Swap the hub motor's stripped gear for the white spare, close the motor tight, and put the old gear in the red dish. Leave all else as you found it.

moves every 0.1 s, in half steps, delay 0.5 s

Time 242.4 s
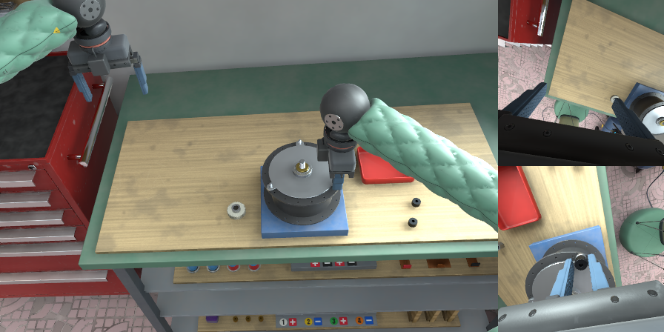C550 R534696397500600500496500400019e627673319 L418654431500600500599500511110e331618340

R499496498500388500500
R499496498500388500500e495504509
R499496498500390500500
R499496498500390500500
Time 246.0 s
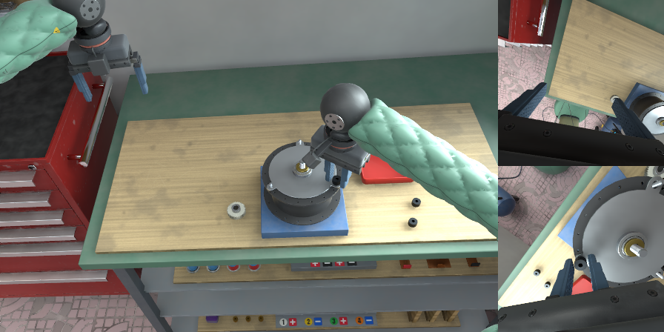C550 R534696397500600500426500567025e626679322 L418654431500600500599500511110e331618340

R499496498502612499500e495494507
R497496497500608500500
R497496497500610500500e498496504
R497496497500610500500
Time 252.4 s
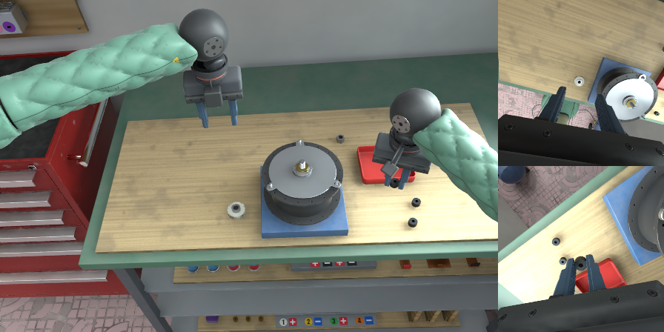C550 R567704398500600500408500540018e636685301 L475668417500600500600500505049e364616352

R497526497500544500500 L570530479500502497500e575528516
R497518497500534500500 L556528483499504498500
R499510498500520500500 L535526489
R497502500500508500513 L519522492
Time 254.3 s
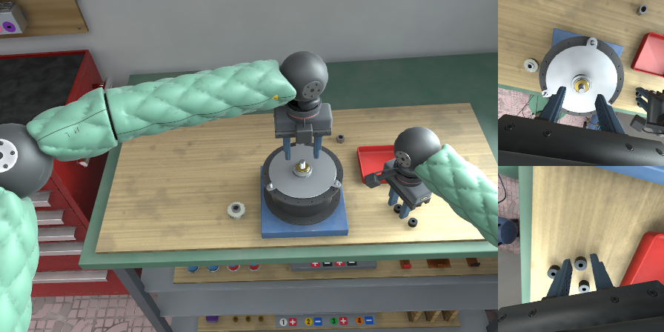C550 R572728398500600500458500591031e639690293 L515685408500600500600500500049e398623358

L497534497500500500500
L499536498
L499534498e517524512
L497522497
L499508496
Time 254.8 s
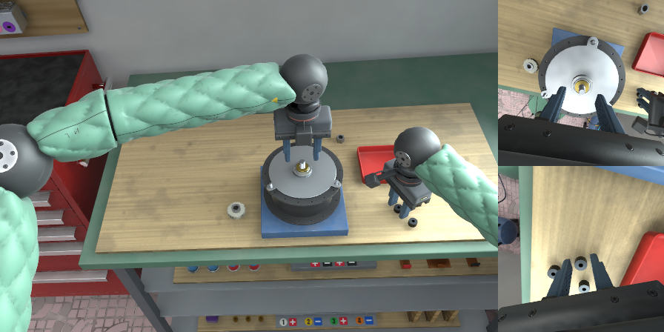C550 R572727398500600500458500591031e639690293 L515687407500600500600500500049e398623359

L497502497
hold
hold
L499496498500500500460
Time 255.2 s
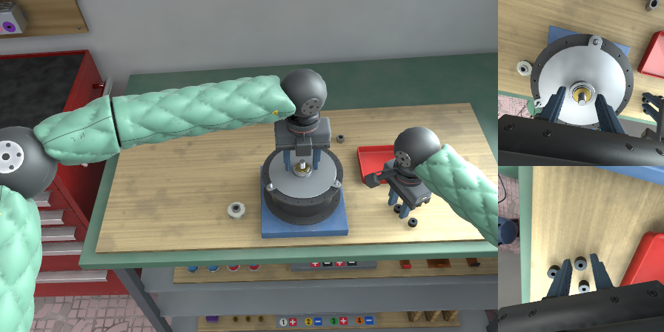C550 R572728398500600500458501591031e639690293 L515695408500600500600500500049e398626360

L499496498500500500460
L497496497500500500460
L497496497500500500490
L497496497500500500490
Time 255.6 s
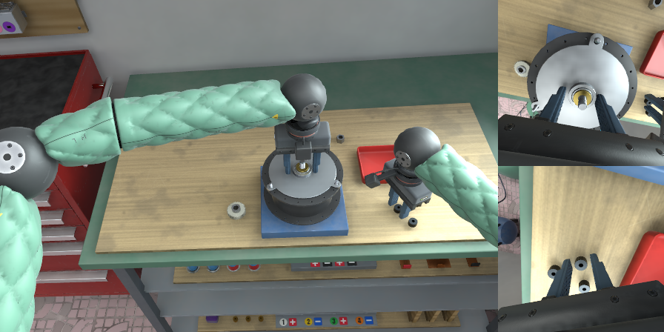C550 R572727398500600500458500591031e639690293 L515697407500600500600500500049e397627361

L497492497500500500490
L497488497
L497484497
L497482497
L497480497
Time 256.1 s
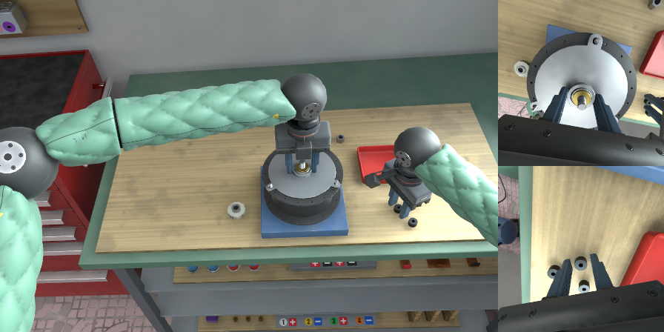C550 R572728398500600500458500591031e639690293 L516697408500600500600500500043e398627361

hold
hold
L497488497
L497494497502500499510
L497496497
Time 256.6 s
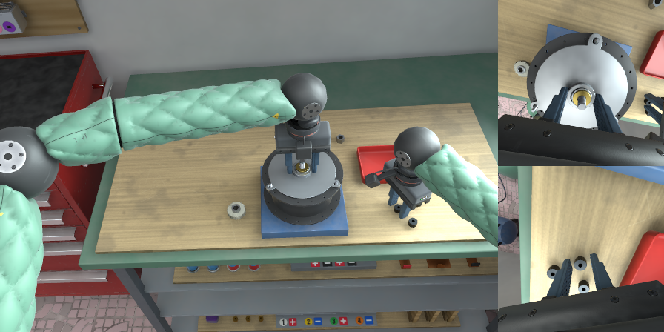C550 R572728398500600500458501591031e639690293 L516697408500600500600500500043e397627361

R499498498
L497496497500500500500
hold
L499494498
L498482501500500500479
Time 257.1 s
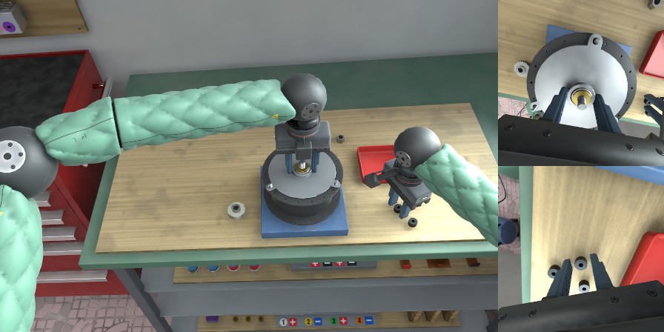C550 R572727398500600500458500591031e639690293 L516697408500600500600500500043e397627361

L499476511
L498476525
L497482544e535520508
L498490561e542526510
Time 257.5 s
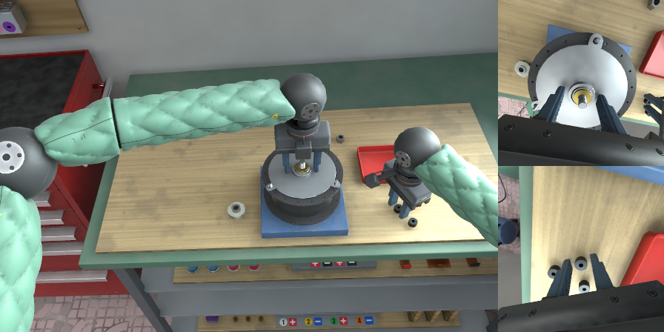C550 R572728398500600500458500591031e639690293 L515696407500600500600500500053e397627361

L499500565
L498508561
L497516547
L495518532
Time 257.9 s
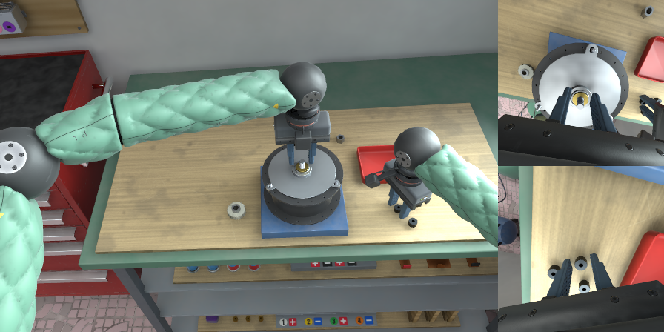C550 R572728398500600500458500591031e639690293 L515692412500600500600500500032e398627360

L497518513
L498514501
L499508498
L497502497
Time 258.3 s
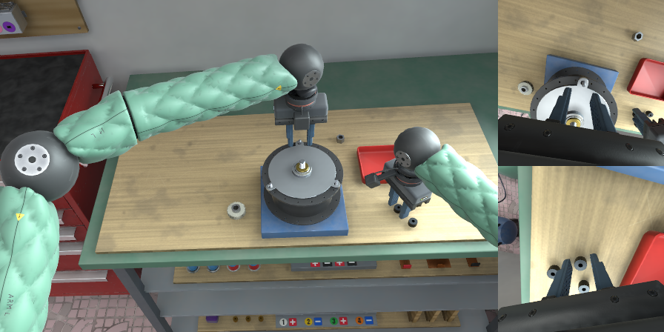C550 R572728398500600500458501591031e639690293 L516693426500600500600500500032e404632362

L497500497
hold
L497496497500500500468
hold
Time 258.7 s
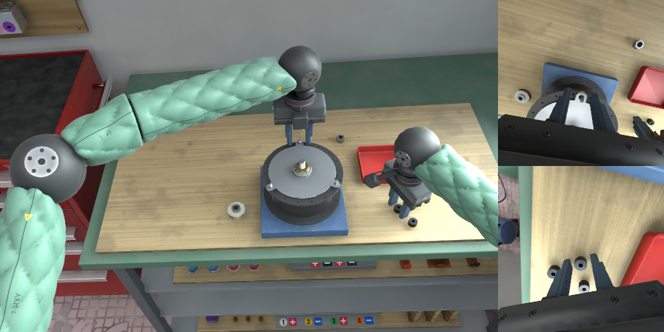C550 R572728398500600500458500591031e639690293 L515698429500600500600500500032e405635364

hold
hold
hold
hold
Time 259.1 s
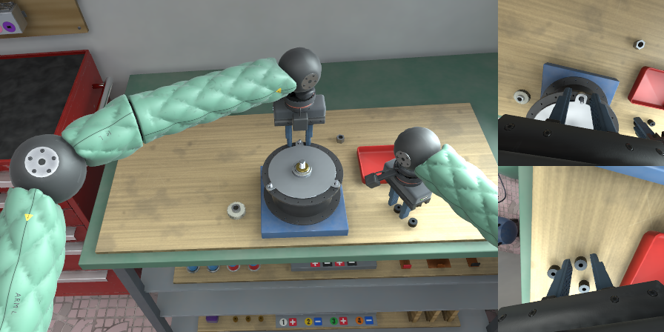C550 R572728398500600500458500591031e639690293 L515698429500600500600500500032e405636364

hold
L497492497
L497486497503500500500
L497482497506500501500
L496476498507500499500
L496474498507500499500
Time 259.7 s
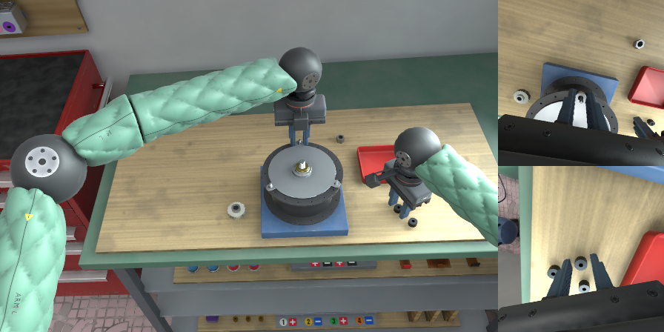C550 R572728398500600500458500591031e639690293 L516698429500600500600500500018e405636364

L496478498506500501500
L497482497
hold
hold
hold
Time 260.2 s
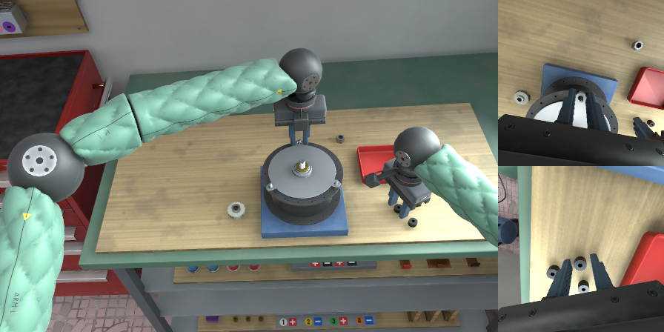C550 R572728398500600500458501591031e639690293 L516697429500600503600500500018e404634363

L496496498497500500500
L496504498494500499500
L496510498493500501500
L496512498493500501535
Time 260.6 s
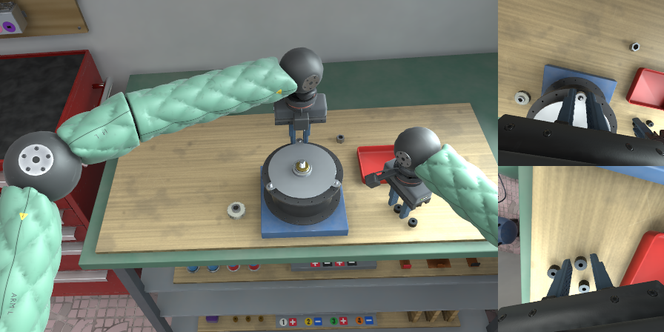C550 R572728398500600500458500591031e639690293 L516696429500600506600500500018e404633363

L497508497
L497502497
hold
hold
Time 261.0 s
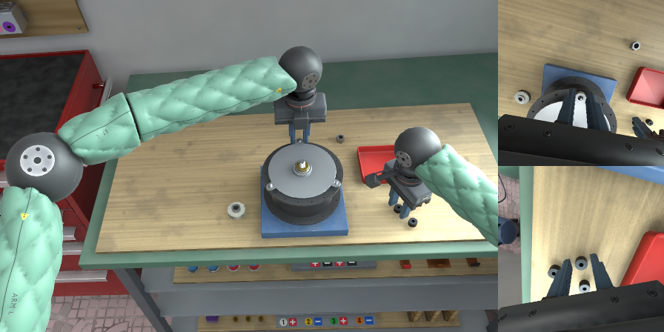C550 R572727398500600500458500591031e639690293 L516696429500600503600500500018e404634363

L500490497
L499480496
L497474484
L496472467e508488494
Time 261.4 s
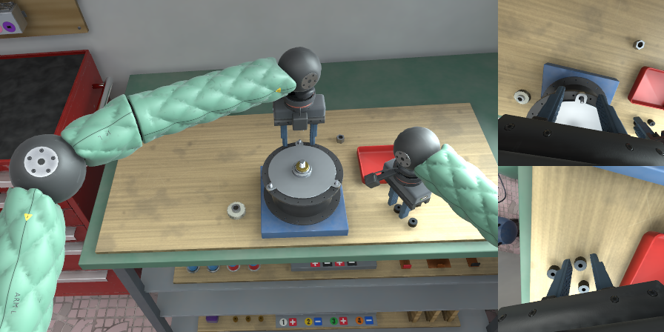C550 R572728398500600500458501591031e639690293 L515698429500600500600500500053e405636364

L497476446e501482492
L498484432e492484494
L497494430e492490496
L498502434e496496498
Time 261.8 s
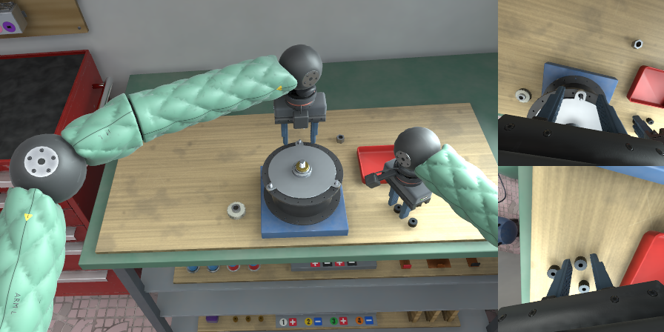C550 R572728398500600500458500591031e639690293 L516696429500600500600500500053e405635364

L499512449e500504503
L499514467e505510506
L497514484e511516507
L498510494
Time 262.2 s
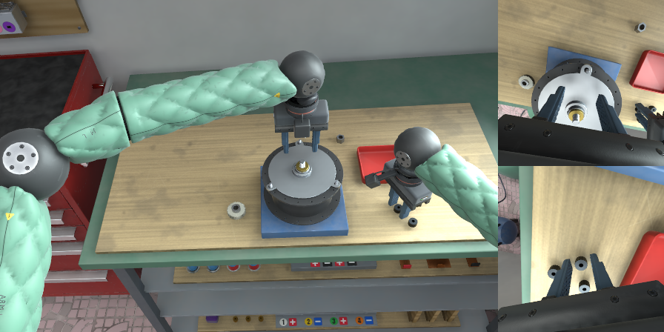C550 R572727398500600500458500591031e639690293 L515692417500600501600500500053e401629361

L497504497
L497500497500500500460
L497498497500500500460
L497496497500500500460
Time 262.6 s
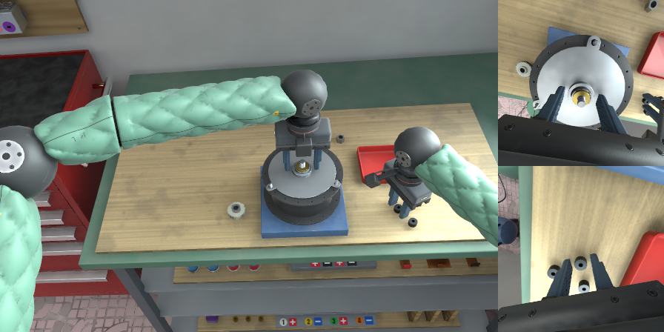C550 R572728398500600500458500591031e639690293 L516695408500600501600500500053e398626360

L497496497500500500460
L497496497500500500490
L497492497500500500490
L497486497500500500490
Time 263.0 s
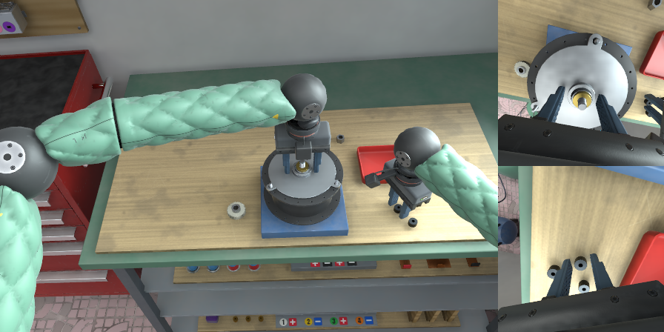C550 R572728398500600500458500591031e639690293 L515697408500600500600500500051e398627360

L497482497
L497484497
hold
hold
L497484497500500503500
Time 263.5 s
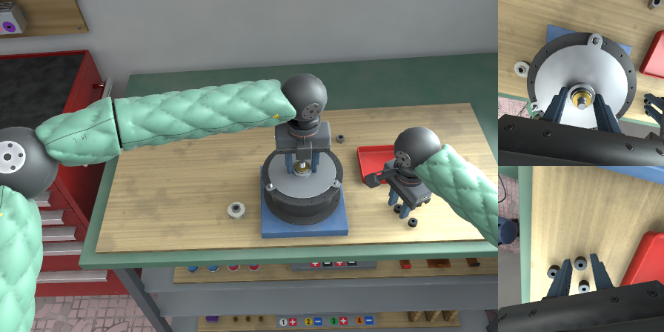C550 R572728398500600500458500591031e639690293 L516697407500600500600500500043e398627360

L496484498499500508500
hold
L497484497502500496500
L496484498501500489500
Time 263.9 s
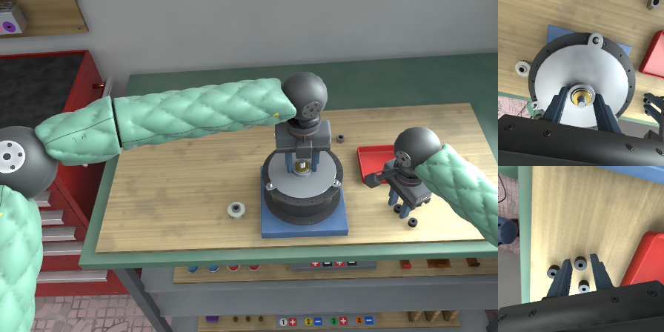C550 R572728398500600500458501591031e639690293 L516696407500600500600500500043e397626360

L496486498500500484500
hold
L497486497501500504500
L497486497501500514500
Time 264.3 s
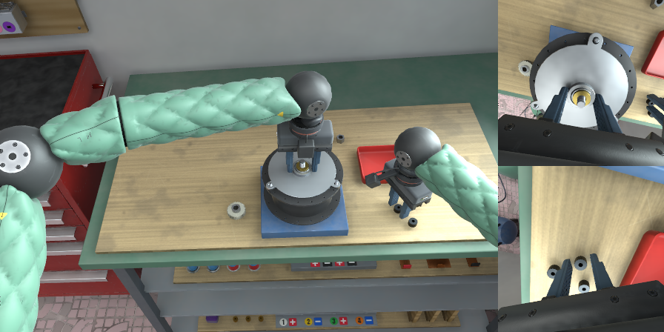C550 R572728398500600500458500591031e639690293 L516696407496600500600504500043e400626360

L497486497501498517500
hold
L497486497501500494500
L496486498500500484500
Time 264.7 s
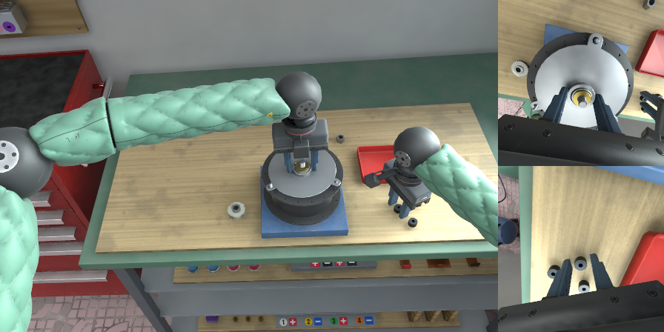C550 R572727398500600500458501591031e639690293 L516696407504600500600496500043e395628361

L496488498500500482500
hold
L497486497499500506500
L497486497500500516500
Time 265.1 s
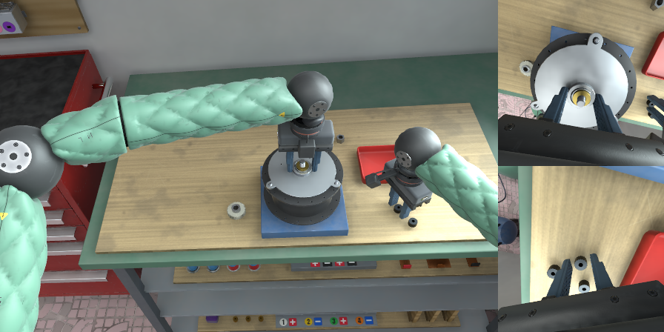C550 R572728398500600500458500591031e639690293 L516695407495600500600505500043e400626360

L497488497501500520500
L497486497
L497486497501500494500
L496486498500500482500
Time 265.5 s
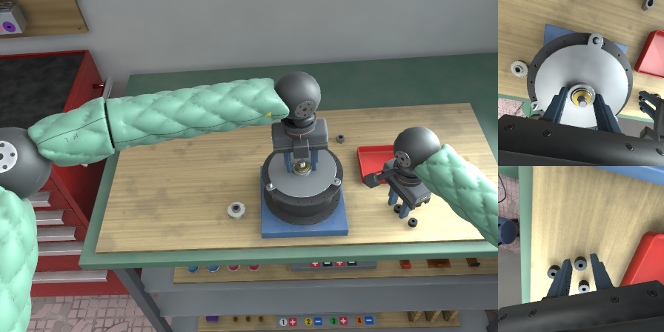C550 R572727398500600500458501591031e639690293 L516695407505600500600495500043e394628361

L496486498499500477500
hold
L497488497499500506500
L497488497501500520500
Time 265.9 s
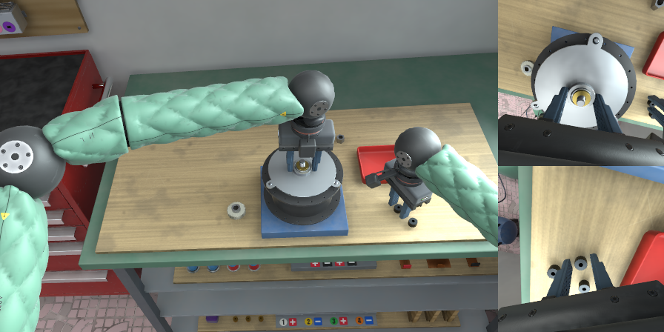C550 R572728398500600500458500591031e639690293 L516695407495600500600505500043e400626360

L500486497502500527500
L497488497501500514500
L497488497501500492500
L496486498501500476500
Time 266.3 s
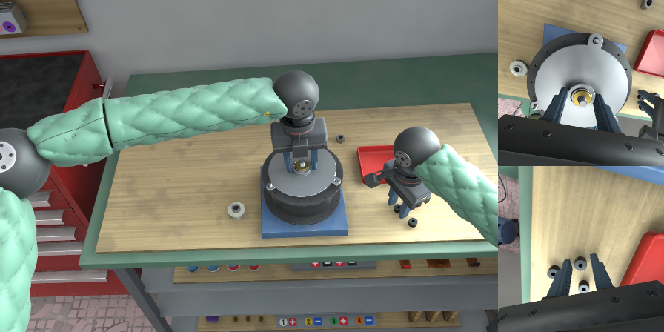C550 R572727398500600500458501591031e639690293 L516695407507600500600493500043e393629362

L496486498500500472500
hold
L497486497499500508500
L497486497500500526500
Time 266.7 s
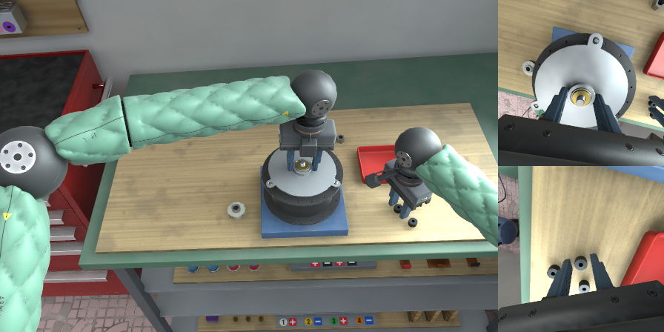C550 R572728398500600500458500591031e639690293 L516695407493600500600507500043e401626360

L500486497501500533500
L497486497501500517500
L497488497501500492500
L494486499502500470500
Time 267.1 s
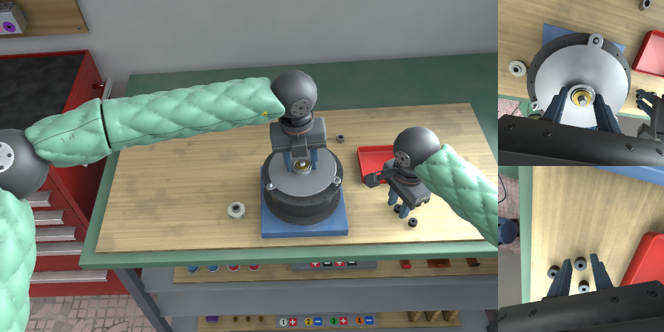C550 R572727398500600500458501591031e639690293 L515694407507600500600493500043e392630362

L496486498500500462500
hold
L497488497500500510500
L499488496502500524500
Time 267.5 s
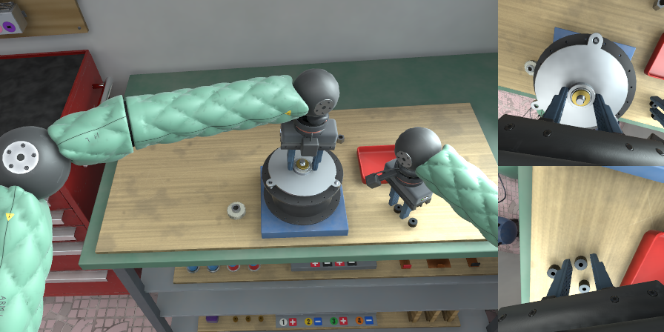C550 R572728398500600500458500591031e639690293 L516694407491600500600509500043e402627360

hold
L497488497500500503500
hold
hold
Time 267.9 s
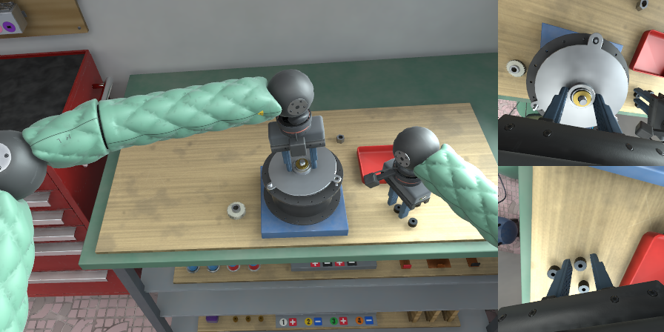C550 R572727398500600500458501591031e639690293 L516694408510600500600490500043e390631363

L497488497500500510500
L497486497500500526500
hold
L497486497501500489500
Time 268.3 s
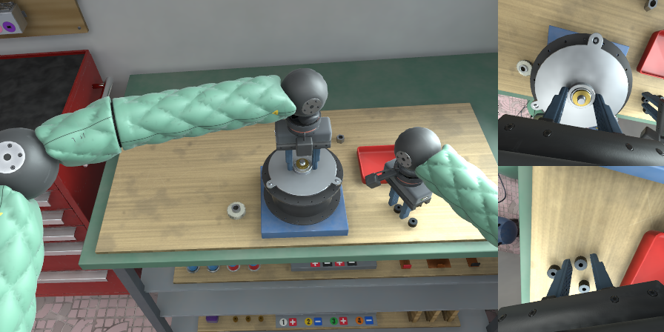C550 R572728398500600500458500591031e639690293 L516694407500600500600500500043e396629361

L496486498501500466500
L493486498501500460500
L497486497501500479500
L497488497499500511500
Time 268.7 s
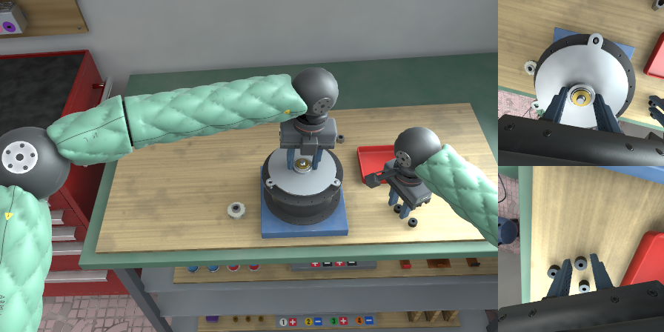C550 R572728398500600500458500591031e639690293 L516694407489599500599511500043e402627360

L500486497500500531500
L500486497500500538500
hold
L497488497501500489500
